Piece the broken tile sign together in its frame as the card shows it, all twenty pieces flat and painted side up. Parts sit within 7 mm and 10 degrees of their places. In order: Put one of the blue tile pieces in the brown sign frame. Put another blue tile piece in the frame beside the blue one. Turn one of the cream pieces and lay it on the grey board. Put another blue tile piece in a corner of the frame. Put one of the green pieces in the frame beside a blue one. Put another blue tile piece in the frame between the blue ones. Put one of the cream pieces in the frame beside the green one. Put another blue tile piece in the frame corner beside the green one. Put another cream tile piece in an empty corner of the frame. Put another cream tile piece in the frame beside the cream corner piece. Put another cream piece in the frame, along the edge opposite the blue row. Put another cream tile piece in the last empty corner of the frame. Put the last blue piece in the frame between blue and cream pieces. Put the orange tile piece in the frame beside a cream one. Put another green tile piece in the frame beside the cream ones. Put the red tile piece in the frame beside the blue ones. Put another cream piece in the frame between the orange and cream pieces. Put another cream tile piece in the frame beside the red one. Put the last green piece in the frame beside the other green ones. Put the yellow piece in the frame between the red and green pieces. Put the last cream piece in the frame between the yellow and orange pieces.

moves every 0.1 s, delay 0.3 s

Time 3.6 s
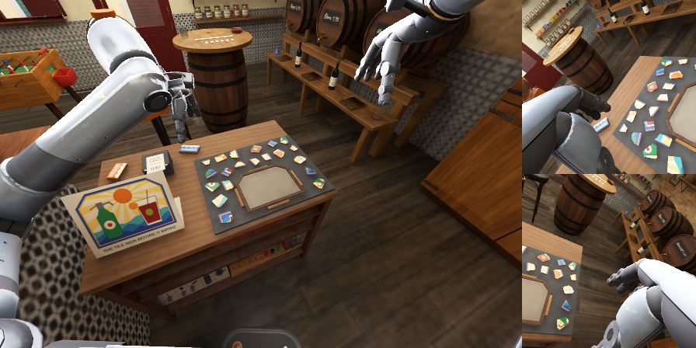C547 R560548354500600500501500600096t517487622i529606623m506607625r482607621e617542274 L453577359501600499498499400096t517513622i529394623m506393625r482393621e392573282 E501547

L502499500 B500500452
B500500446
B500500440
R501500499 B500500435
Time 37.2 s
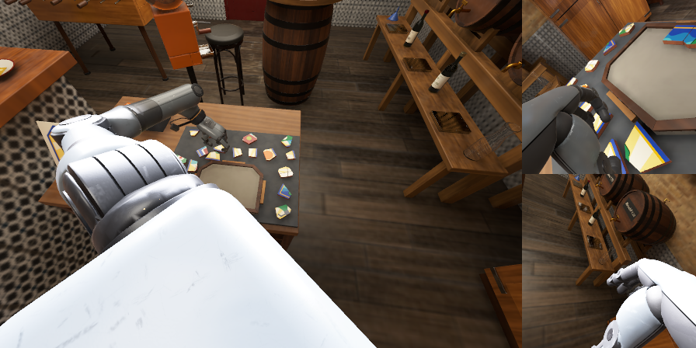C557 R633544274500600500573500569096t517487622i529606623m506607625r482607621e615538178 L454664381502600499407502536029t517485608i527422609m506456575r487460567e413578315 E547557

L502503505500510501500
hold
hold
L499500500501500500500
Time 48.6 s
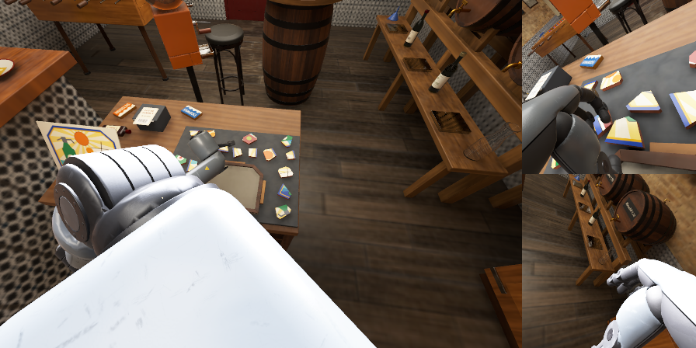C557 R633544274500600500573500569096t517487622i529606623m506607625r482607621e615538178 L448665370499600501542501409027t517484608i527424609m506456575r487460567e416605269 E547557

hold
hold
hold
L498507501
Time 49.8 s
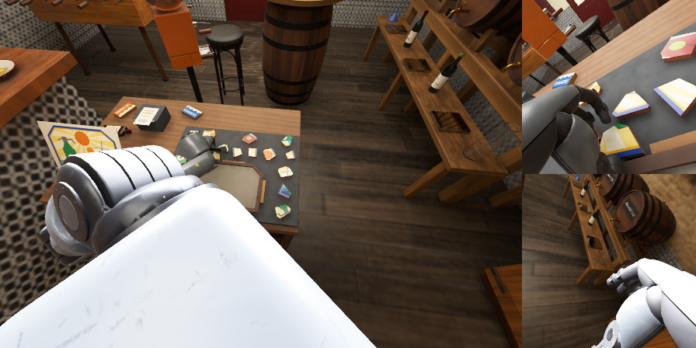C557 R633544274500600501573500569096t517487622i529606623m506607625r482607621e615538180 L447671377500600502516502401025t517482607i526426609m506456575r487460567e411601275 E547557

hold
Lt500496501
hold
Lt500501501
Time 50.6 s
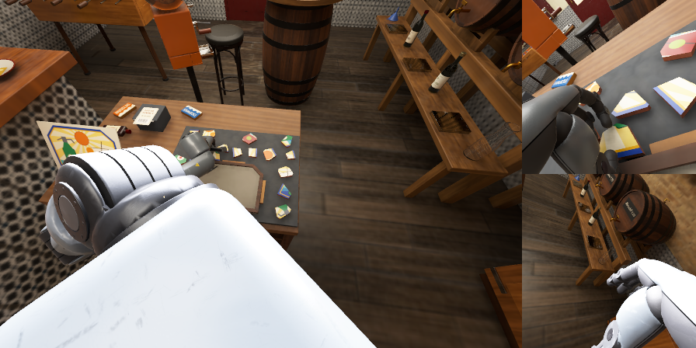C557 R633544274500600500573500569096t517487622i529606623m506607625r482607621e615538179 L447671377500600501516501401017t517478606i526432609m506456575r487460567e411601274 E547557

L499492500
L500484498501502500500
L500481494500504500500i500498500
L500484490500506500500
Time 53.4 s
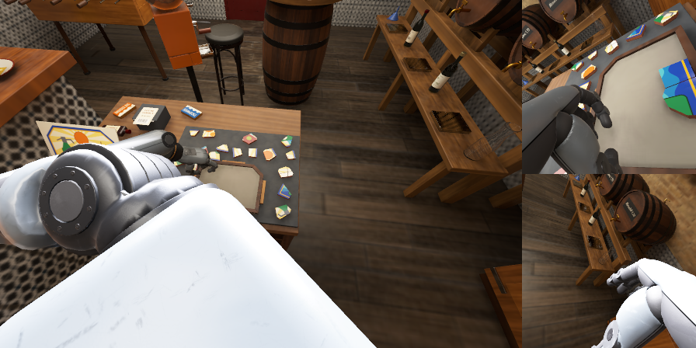C557 R633544274500600500573500569096t517487622i529606623m506607625r482607621e615538178 L443664350502600501406502466015t517476608i526432609m506456575r487460567e394571272 E547557

L500501500
hold
L499500499500499500500t500503500i500497500
L494496496500494500500t500509501i501492500e501503485
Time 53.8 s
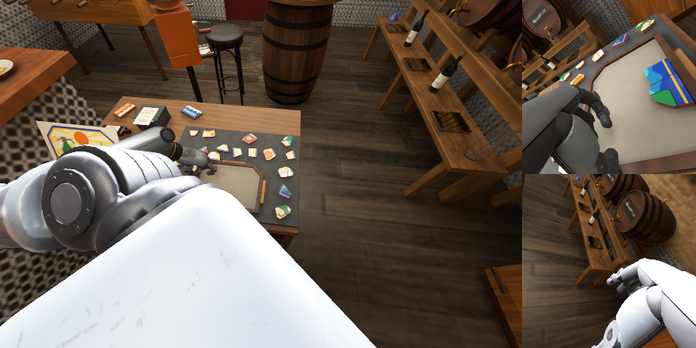C557 R633544274500600500573500569096t517487622i529606623m506607625r482607621e615538178 L443665349502600501403502476015t517476608i526432609m506456575r487460567e396575272 E547557

L487494492500487500500t500509501i501491500e503506470
L478495487500479500500t500506500e510514454
L472498484500474500500e519522443
L470500482500471500500e524519444
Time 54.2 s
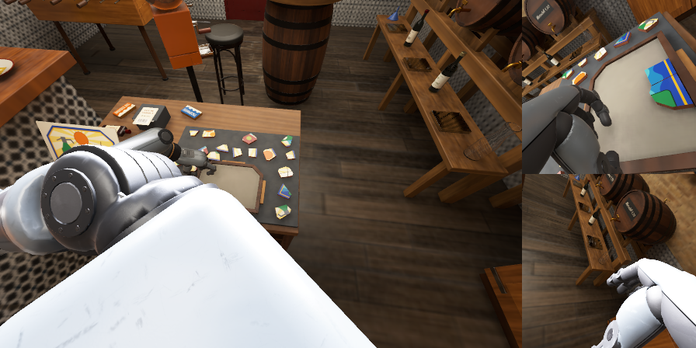C558 R633544274500600500573500569096t517487622i529606623m506607625r482607621e615538178 L442664348502600501404502470022t517481608i526427609m506456575r487460567e396576269 E547557

L470500482500471500500e521507452
L470500483500471500500
L470501483500471500500
L470503482500471500500e528507464
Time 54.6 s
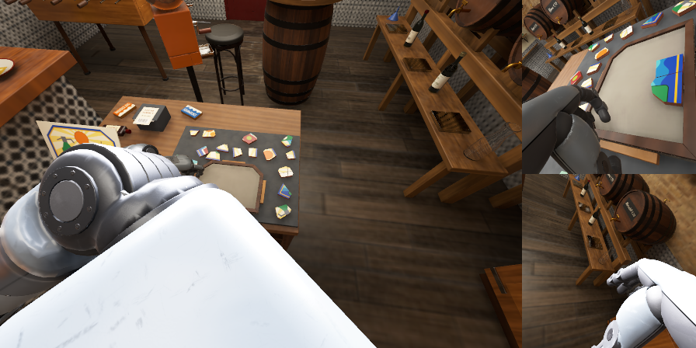C557 R633544274500600500573500569096t517487622i529606623m506607625r482607621e615538179 L430663341502600501423502436028t517484608i527422609m506456575r487460567e403583248 E547557

L470506482500471501500
L473508484501473501500
L476508486500477500500
L482507490500483500500
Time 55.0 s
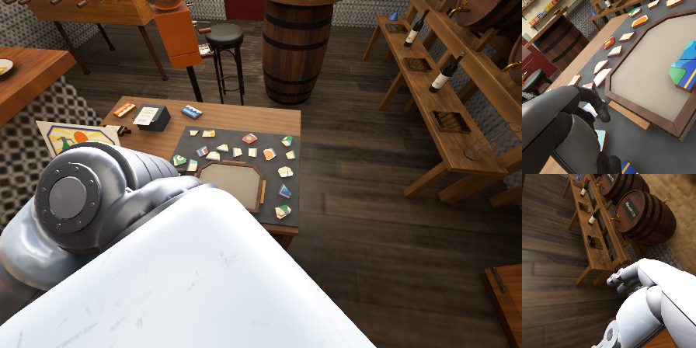C557 R633544274500600500573500569096t517487622i529606623m506607625r482607621e615538178 L417664332501600501458502409028t517484608i527422609m506456575r487460567e412583231 E547557

L488505494500489501500e511505494
L494503497500494501500e504501497
Le501500500
hold
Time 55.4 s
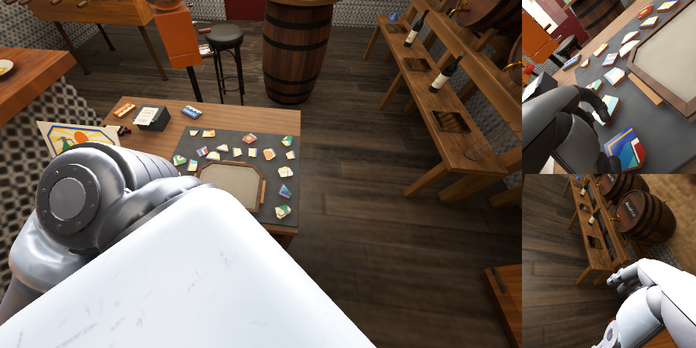C557 R633544274500600500573500569096t517487622i529606623m506607625r482607621e615538179 L408667327501600502487502401028t517484608i527422609m506456575r487460567e423588223 E547557

hold
L502503499
L503506497e498497499
L502508497
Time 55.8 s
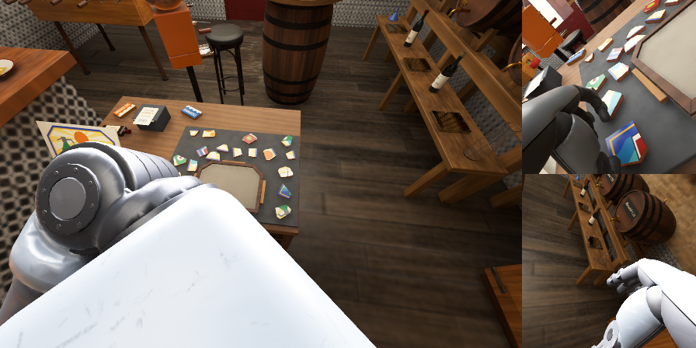C557 R633544274500600500573500569096t517487622i529606623m506607625r482607621e615538178 L407667326500600502491502400028t517484608i527422609m506456575r487460567e425588222 E547557

L500509499
L500509500
L500507500t501497499i500503500
L500504500t500495499i499505500
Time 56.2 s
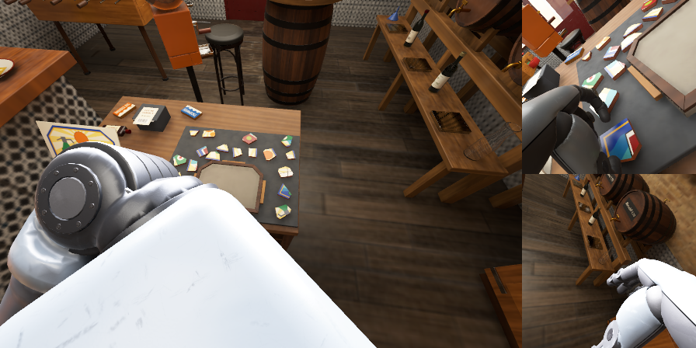C557 R633544274500600500573500569096t517487622i529606623m506607625r482607621e615538178 L408670326500600502491502400028t517484608i527422609m506456575r487460567e424588222 E547557

Lt500495500
Lt500496500i500505500
Lt500499500i500502500
Lt501497499i500504498m500500498r500500498
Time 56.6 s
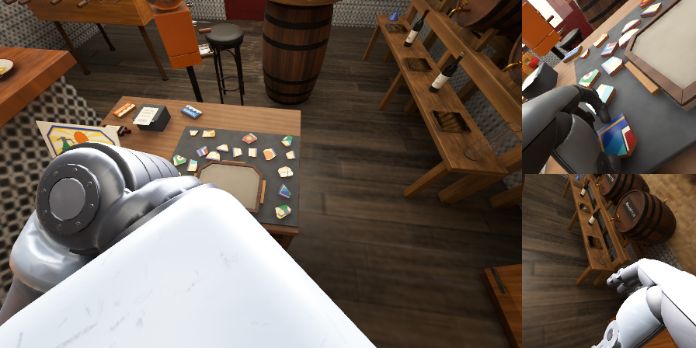C557 R633544274500600500573500569096t517487622i529606623m506607625r482607621e615538178 L408672325500600502490502400025t517482607i527425609m506456575r487460567e424589223 E547557

Lt501495499i500506498m500500497r500500497
hold
Lt501493499i500507498m500500497r500500497
Lm500500497r500500497
L500500500m500500497
L500494500m500500497r500500497
L501487500500501500500
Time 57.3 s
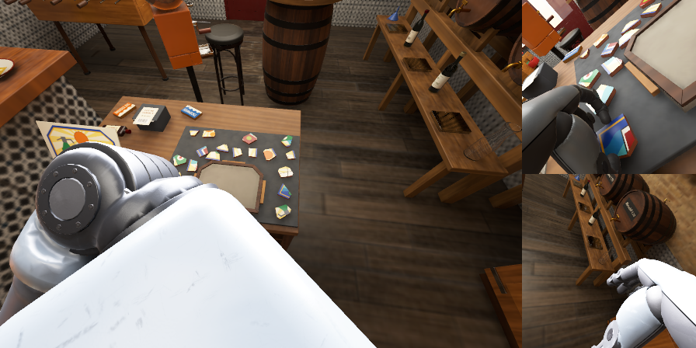C557 R633544274500600500573500569096t517487622i529606623m506607625r482607621e615538178 L408672325500600502490502400024t517482608i526426609m506456571r487460564e424589223 E547557

L506482500500506500500m500500497r500500497e501496496
L512480499500513500500e504499496
L520484498500522500500m500500497r500499498e500499499
L525490497500528500500e493497504
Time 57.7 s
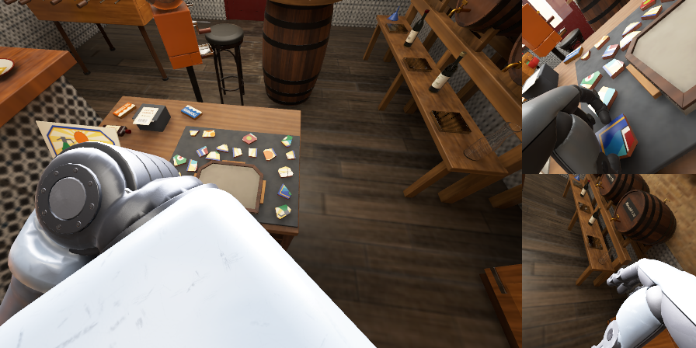C557 R633544274500600500573500569096t517487622i529606623m506607625r482607621e615538178 L408670325500600502490502401024t517482608i526426609m506456568r487460560e424588222 E547557

L528495498500530500500e487496508
L528499497499531500500m500499499r500499499e483496512
L528500497499531500500
L529500498500531500500
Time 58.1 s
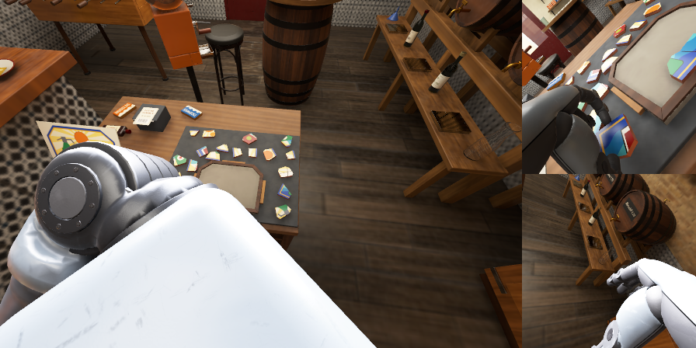C557 R633544274500600500573500569096t517487622i529606623m506607625r482607621e615538179 L416663325500600502462502408024t517482608i526426609m506456565r487459558e424587222 E547557

L529500497500531500500
L529500497499531499500e483501522
L528500497499530500500e492511522
L527500498500530500500e500519520
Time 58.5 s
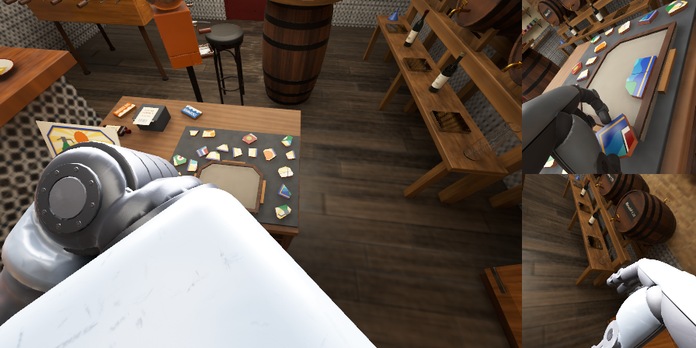C557 R633544274500600500573500569096t517487622i529606623m506607625r482607621e615538178 L428663324500600502425501434025t517482608i526426609m506455564r487458557e416585228 E547557

L527500498500531500500e503522522
L527500498499531500500e505524523
L528500498499530500500e500518526
L528500498499530501500e493509530
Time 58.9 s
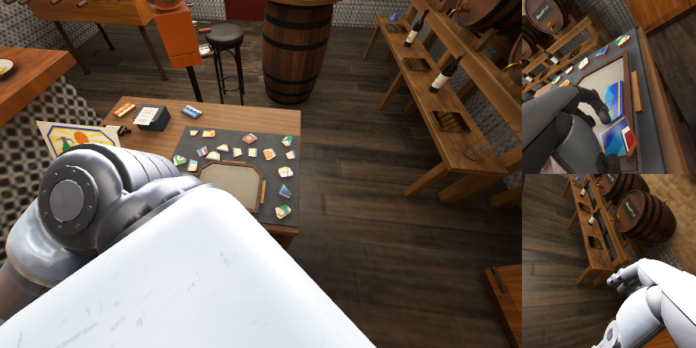C557 R633544274500600500573500569096t517487622i529606623m506607625r482607621e615538178 L440663323501600501403502474025t517482608i526426609m506455564r487458557e413589236 E547557

L528500498500530501500
L528500497500530500500
L528500497499530500500
L528500497499530500500
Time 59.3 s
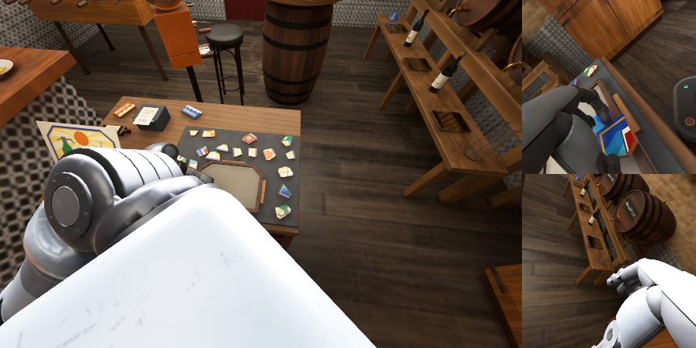C557 R633544274500600500573500569096t517487622i529606623m506607625r482607621e615538178 L452663322502600500402502520025t517482608i526426609m506455564r487458557e412596247 E547557

L528500498500530500500e495501544
L528500498500530500500
L527500497499530501500
L527499497500530500500
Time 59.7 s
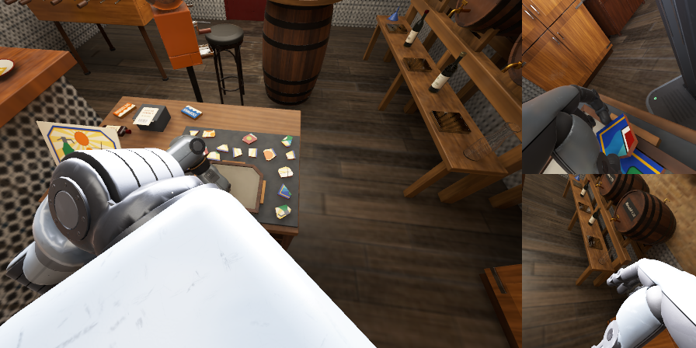C557 R633544274500600500573500569096t517487622i529606623m506607625r482607621e615538178 L465663321502600499421502561025t517482608i526426609m506455564r487458557e409598263 E547557

L528499498500530500500
L528500498500529500500e514498549
L525502498500527500500e514494549
L521504498499524500500e516492545
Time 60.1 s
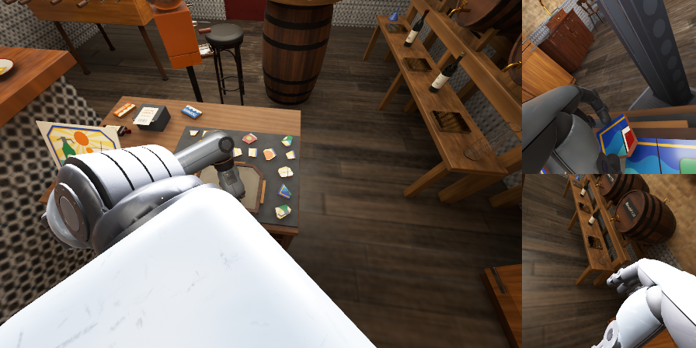C557 R633544274500600500573500569096t517487622i529606623m506607625r482607621e615538178 L477663320501600499456501590025t517482608i526426609m506455564r487458557e411599282 E547557

L516504499499518500500e515496531
L510503499500511500500e511500516
L505502499500505500500
hold
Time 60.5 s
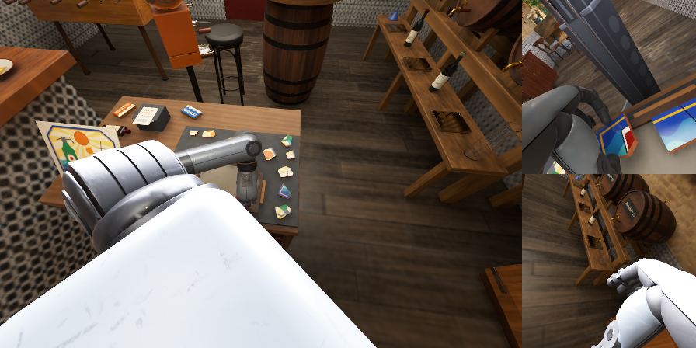C557 R633544274500600500573500569096t517487622i529606623m506607625r482607621e615538178 L488664319500600498496502600025t517482608i526426609m506455564r487458557e417597302 E547557

hold
hold
L501499504499500496500t502493498r500499499
L502499507499500493500
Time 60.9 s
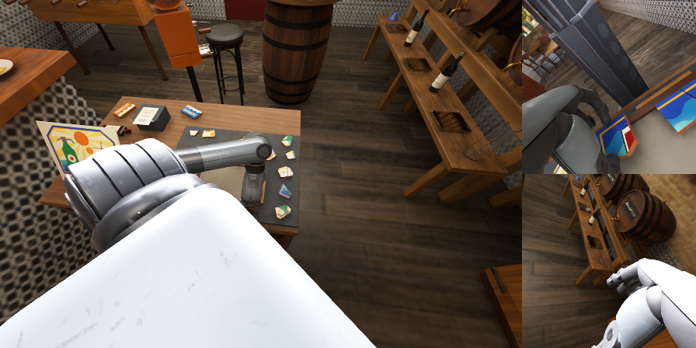C557 R633544274500600500573500569096t517487622i529606623m506607625r482607621e615538178 L491665319500600498507502600025t517482608i526426609m506455564r487458557e420597307 E547557

L501501505499500494500
L500504501499500497500
L499505500
L500506500
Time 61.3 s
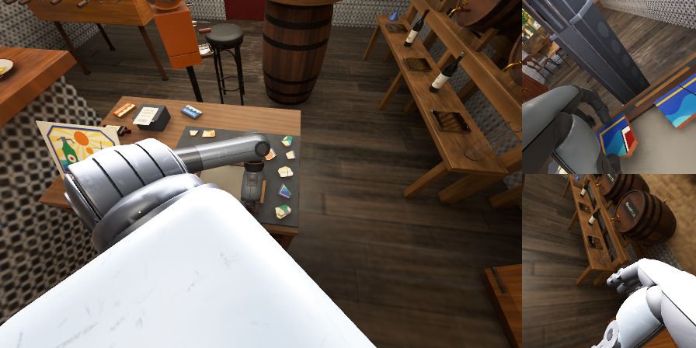C557 R633544274500600500573500569096t517487622i529606623m506607625r482607621e615538178 L491664321505600497507503600025t517482608i526426609m506455564r486457556e419597306 E547557

L501506500
L501506499
L500504499
L500502500t502495499i500505499
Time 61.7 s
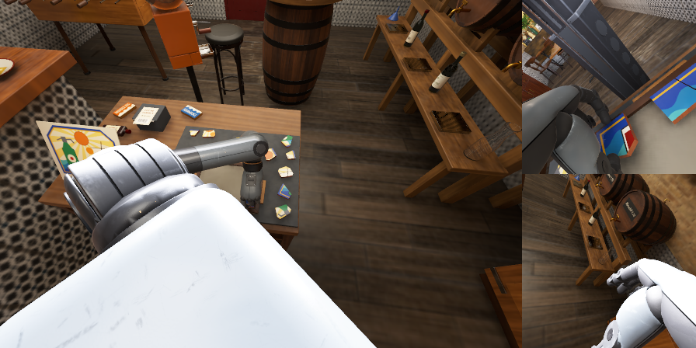C557 R633544274500600500573500569096t517487622i529606623m506607625r482607621e615538178 L491667321508600496507503600025t517482608i526426609m506455564r486457556e420598306 E547557

L500501500t501498500i500502500
Lt500501500i500499500
Li500498500
Lt499502500i500497500
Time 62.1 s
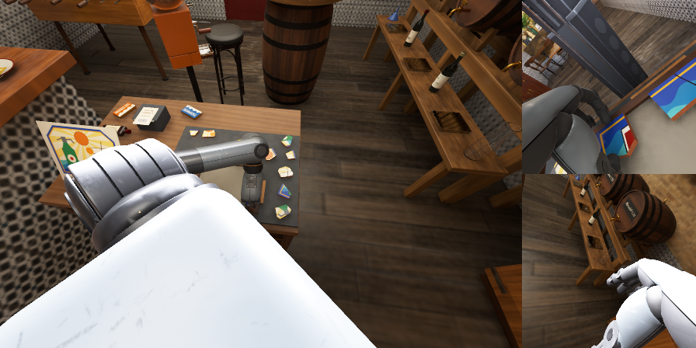C557 R633544274500600500573500569096t517487622i529606623m506607625r482607621e615538178 L492668321507600496507503600025t517482608i526426609m506455564r486457556e420598306 E547557

hold
L500499500t500502500m500501504r500501503
L500495500500500502500m500500506r500501505
L501491501501499503500t501497500i500503500m500501511r500503510
L507487511501494504500t500497499i500502499m500500508
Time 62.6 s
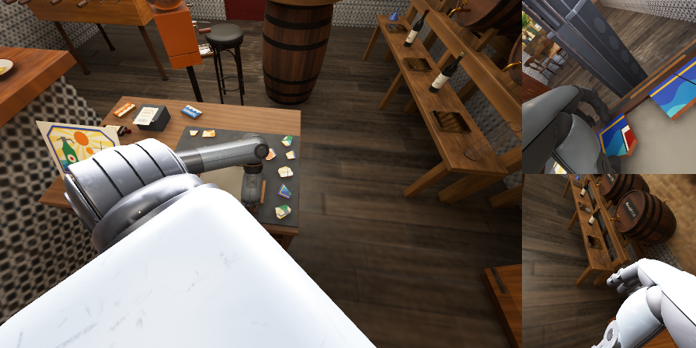C557 R633544274500600500573500569096t517487622i529606623m506607625r482607621e615538178 L492669321507600496507503600028t517484608i527423609m506455564r486457556e420598306 E547557

L513486524501488505500t500498500i500502500
L520491539501481504500t500499500i500502500r500500502
L526497551501475501500t500497499i500504499m500500498r500499499
L529499556500473500500t500499500i500501500m500500501r500499500
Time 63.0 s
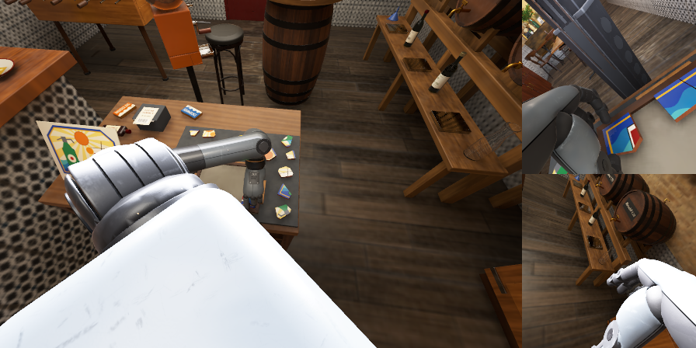C557 R633544274500600500573500569096t517487622i529606623m506607625r482607621e615538179 L493664324503600498501502600025t517482608i527425609m506456574r487460566e421598308 E547557

L528499557500473499500m500500501
L528499557501473499500m500500501r500500501
L528499557501472499500t500501500
L528499556501472499500
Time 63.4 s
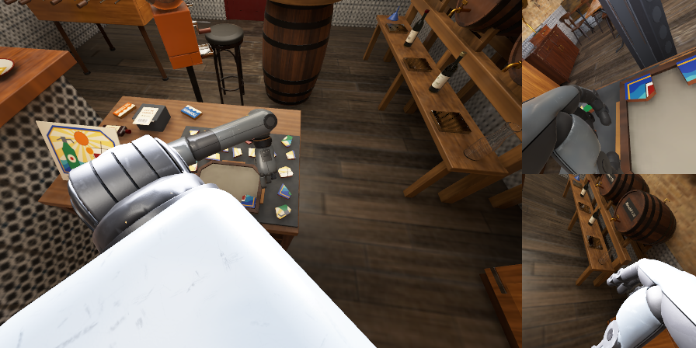C557 R633544274500600500573500569096t517487622i529606623m506607625r482607621e615538178 L504663345500600498466502594022t517480607i526428608m506456574r487459566e431601314 E547557

L528499557501472499500
L528499557501472499500
L527500556501473500500
L525504552502475500500
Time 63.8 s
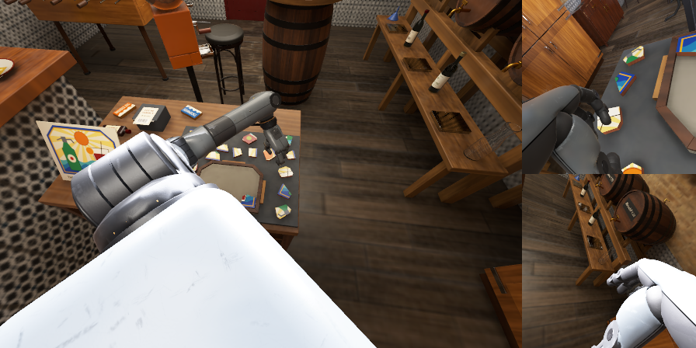C557 R633544274500600500573500569096t517487622i529606623m506607625r482607621e615538178 L516663369501600498431502573023t517481608i526427609m506456575r487459567e446602323 E547557

L522508547502477499500
L516509534502483499500
L510507522502489500500
L505504511
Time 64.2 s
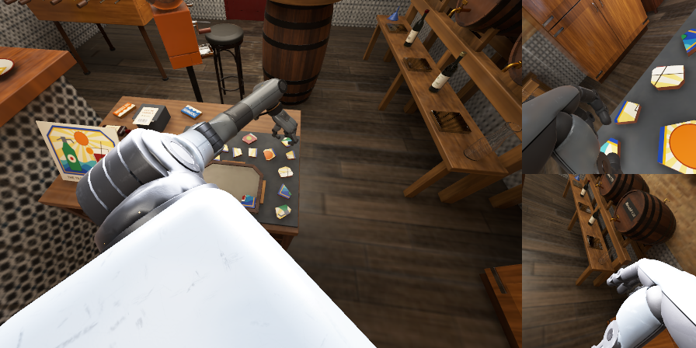C557 R633544274500600500573500569096t517487622i529606623m506607625r482607621e615538178 L528664392501600498409502542023t517481608i526427609m506456575r487459567e463598331 E547557

L501501504501498500500
hold
hold
hold
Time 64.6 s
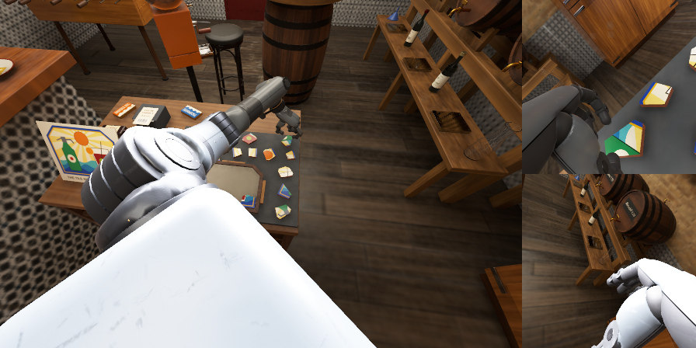C557 R633544274500600500573500569096t517487622i529606623m506607625r482607621e615538178 L532667400502600499404502529023t517481608i526427609m506456575r487459567e474593335 E547557

L501505497501501500500
L502509495
L501511496500501500500
L500510499
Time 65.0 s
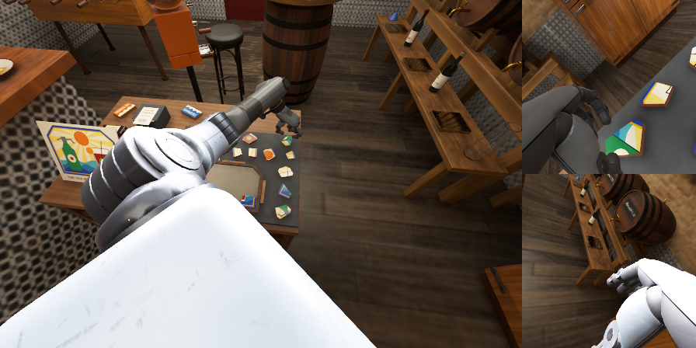C557 R633544274500600500573500569096t517487622i529606623m506607625r482607621e615538178 L532667400502600500404502528023t517481608i526427609m506456575r487459567e474594335 E547557

L501508500
L500507500t500497500i500503500
L500504500t500495500i500505500
L500501500
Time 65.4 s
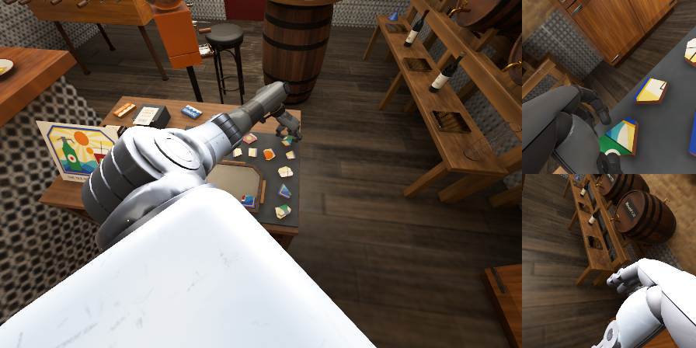C557 R633544274500600500573500569096t517487622i529606623m506607625r482607621e615538178 L533671399502600500405502530023t517481608i526427609m506456575r487459567e475594334 E547557

Li500505500
Lt500501500i500501500
Lt501498499i500503499m500500498r500500499
Lt501495498i500505497m500500497r500500497
hold
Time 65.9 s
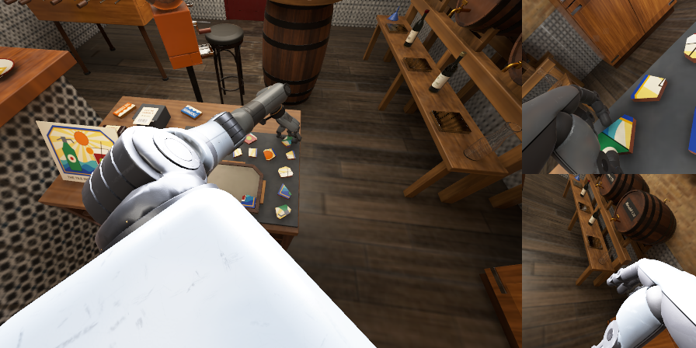C557 R633544274500600500573500569096t517487622i529606623m506607625r482607621e615538178 L533673399502600500405502530018t517478608i526430609m506456575r487459567e477593334 E547557

Lt501493499i500507498m500500497r500500497
Lm500500497r500500497
L500499500t501494498m500500497
L500494500m500500497r500500497
L498487499500501500500
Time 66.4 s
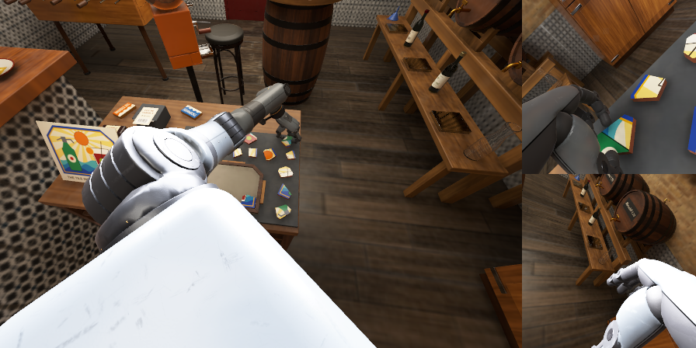C557 R633544274500600500573500569096t517487622i529606623m506607625r482607621e615538178 L532673399502600500405502530018t517478608i526430609m506456572r487459564e477593334 E547557

L490482493500506500500m500500497r500500497
L480480483500513500500
L468484473500522500500m500500497r500499498
L459490466500528501500
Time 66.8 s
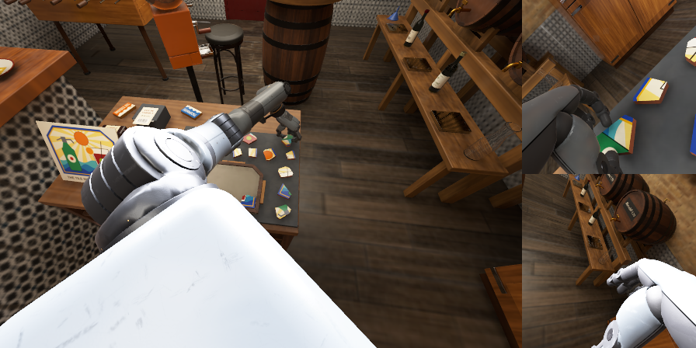C557 R633544274500600500573500569096t517487622i529606623m506607625r482607621e615538178 L532670399502600500405502530018t517478608i526431609m506456568r487459560e474594334 E547557

L455496463499530501500
L455499463499531501500m500499498r500499499
L455501463499531501500
L454501463499531501500
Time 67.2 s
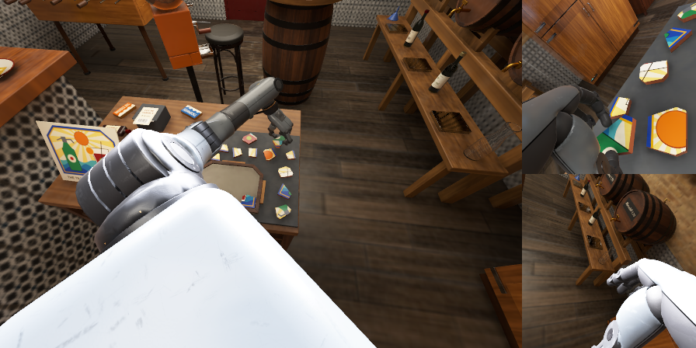C557 R633544274500600500573500569096t517487622i529606623m506607625r482607621e615538178 L520664389502600501417501556018t517478608i526431610m506456565r487459558e459598330 E547557

L454501463498531501500
L454501463498531501500e462483492
L455501463499531501500e458470497
L454501463499531501500e460468496
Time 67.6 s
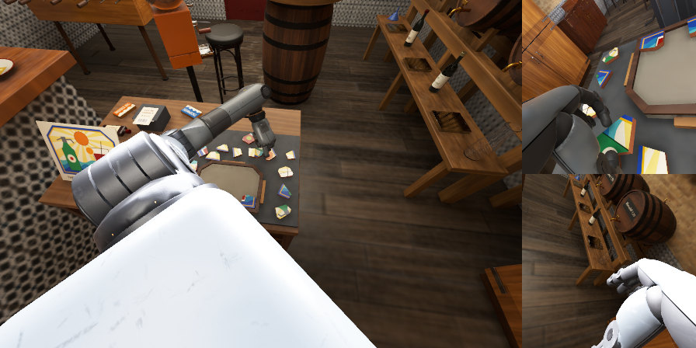C557 R633544274500600500573500569096t517487622i529606623m506607625r482607621e615538178 L500663373501600500450501586019t517478608i526431610m506455563r486458557e443599325 E547557

L454501462498530501500
L454501462498530501500
L454501463499531501500
L455501464499531501500
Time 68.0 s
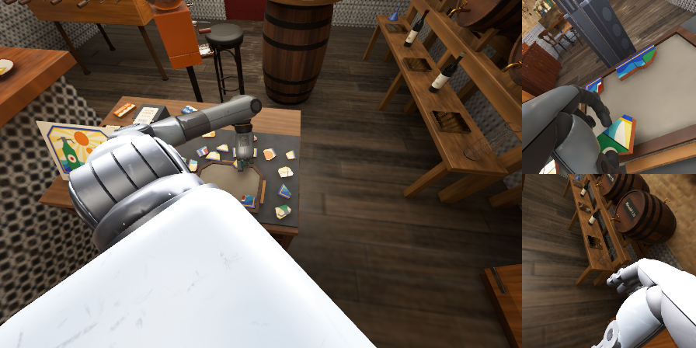C557 R633544274500600500573500569096t517487622i529606623m506607625r482607621e615538178 L480663358501600500493500600018t517478608i526431610m506455563r486458557e426589322 E547557

L459501466499528501500
L464503470499524500500
L473505478499518500500
L483505486499512501500
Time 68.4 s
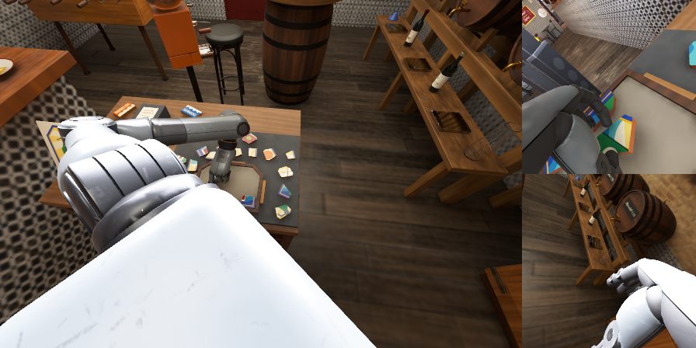C557 R633544274500600500573500569096t517487622i529606623m506607625r482607621e615538178 L461663342500600499537501593018t517478608i526431610m506455563r486458557e412577315 E547557

L492503494
hold
L500500501500500500500
L500500500
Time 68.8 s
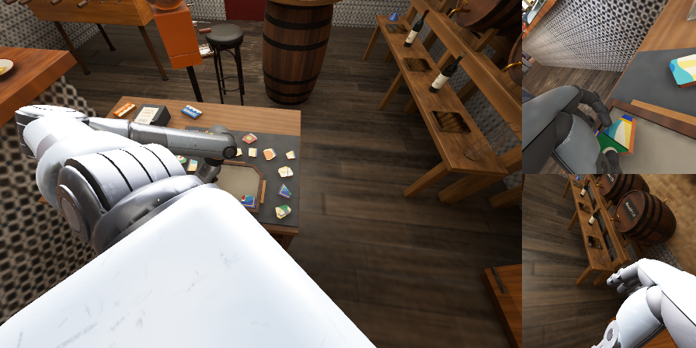C557 R633544274500600500573500569096t517487622i529606623m506607625r482607621e615538179 L449665332499600498561502579018t517478608i526431610m506455563r486458557e406569311 E547557

hold
L498498504497500498500
L496497508495500496500
L497499506495500496500
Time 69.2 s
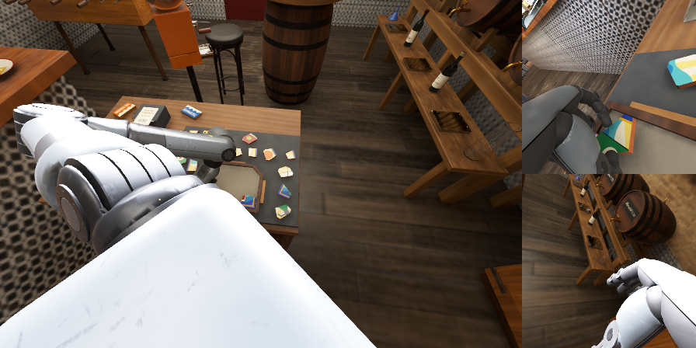C557 R633544274500600500573500569096t517487622i529606623m506607625r482607621e615538178 L448665332499600498562502578018t517478608i526431610m506455563r486458557e406568311 E547557

L499503502497500497500
L500505501
L500506500
L500506499
